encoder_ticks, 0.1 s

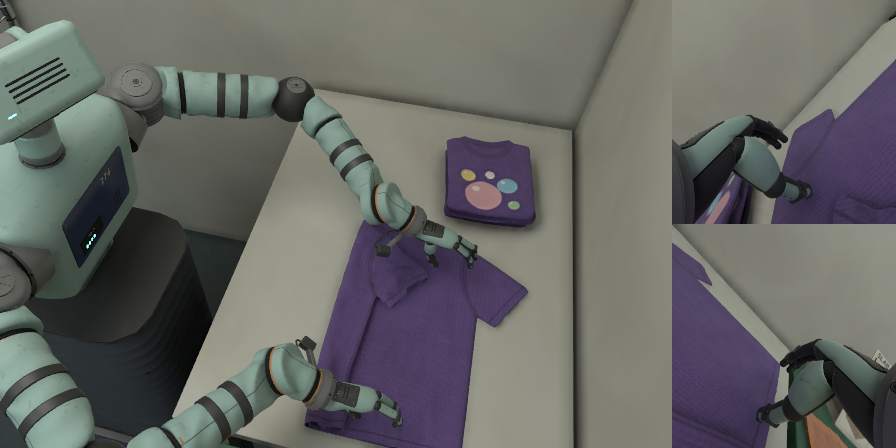R joints 74 53 -75 96 34 -67 105, 651 -164 51, 39 0 -92, 92 0 39, 59, tips 12 4 105, 18 76 105, 3 76 105. L joints 80 45 -79 70 38 -48 91, 735 184 52, 39 0 -92, -92 0 -39, 60, tips 13 -3 104, 18 -76 105, 3 -76 105. Torso joints 221. Base. Camera 671 -514 1018, -16 60 -79, 97 25 0
2885,2646,1191,3140,2436,1285,3241,59,12,4,105,18,76,105,3,76,105,2954,2559,1152,2845,2475,1503,3081,60,13,-3,104,18,-76,105,3,-76,105,221,0,0,2048

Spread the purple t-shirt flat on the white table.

2905,2650,1193,3134,2473,1285,3217,60,12,3,105,18,76,105,3,76,105,2978,2563,1135,2839,2505,1507,3069,60,12,-3,104,18,-76,105,3,-76,105,221,0,0,2048
